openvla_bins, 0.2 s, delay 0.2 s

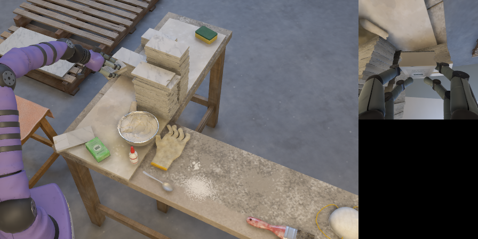R -267 -212 1601, 56 15 81, -61 -58 53, 50, tips 19 -33 147, 18 33 147, -18 19 145, -18 -19 145. Camera 1245, -1 -63 -78

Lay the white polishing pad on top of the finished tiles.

143 106 142 127 121 116 70 128 126 128 128 130 129 128 131 128 128 125 128
